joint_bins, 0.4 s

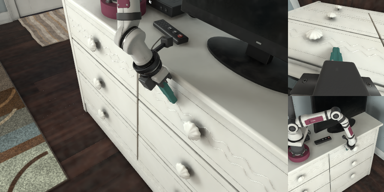R joints -14 70 88 39 46 -1, 366 212 125, -19 46 -87, -69 -69 -21, 0. Camera 905 193 613, -74 -9 -67, -13 99 2

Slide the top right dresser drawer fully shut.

135 129 120 115 136 132 127
